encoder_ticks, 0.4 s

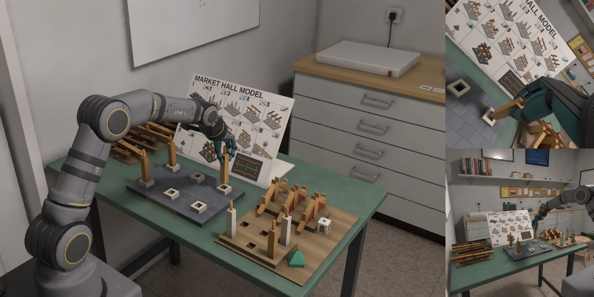R joints -6 30 -8 83 7 30 -4, 624 15 138, 0 0 -100, 100 -1 0, 13, tips 13 27 104, 18 54 105, 3 53 106. Torso joints 507. Base. Camera -295 -701 803, 69 54 -48, 62 -79 0
1976,2390,1956,2998,2126,2389,2008,13,13,27,104,18,54,105,3,53,106,507,0,0,2048

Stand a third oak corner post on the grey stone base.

1974,2396,1956,3004,2126,2376,2010,0,14,38,101,17,47,103,3,49,104,507,0,0,2048
